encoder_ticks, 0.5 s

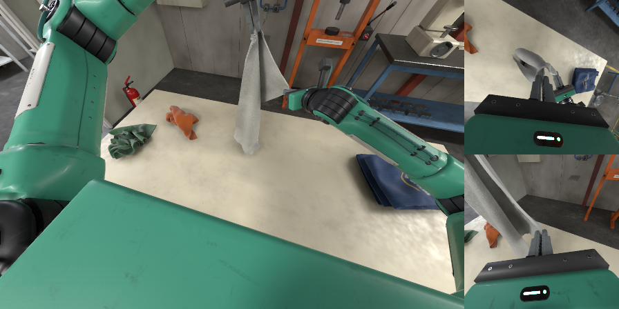R joints 68 35 -68 114 29 -55 46, 671 -20 1164, 77 51 -38, 57 -82 7, 3. L joints 105 32 -71 86 95 -95 68, 660 122 1345, 31 -25 -92, 14 -94 31, 4. Torso joints 710. Base. Head 17 54. Camera 126 22 1491, 55 17 -82, 30 -95 0
2824,2446,1277,3348,2382,1423,2573,3,3245,2414,1235,3029,3125,972,2824,4,710,0,0,2048,2245,2668

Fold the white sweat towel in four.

2913,2511,1261,3351,2590,1423,2427,3,3257,2415,1222,3045,3107,976,2657,5,711,0,0,2048,2244,2668
